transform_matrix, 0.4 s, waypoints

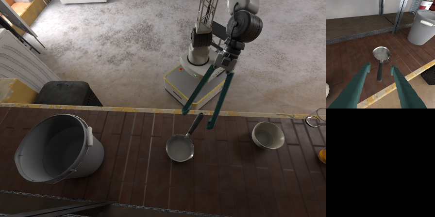R 658 514 140, 56 14 -81, 23 -97 0, 110. Camera 946 679 834, -24 -41 -88, -76 64 -8
matrix: 0.792 0.235 0.563 0.658 0.192 -0.972 0.136 0.514 0.580 0.001 -0.815 0.140; gripper: 0.110

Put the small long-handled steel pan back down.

done
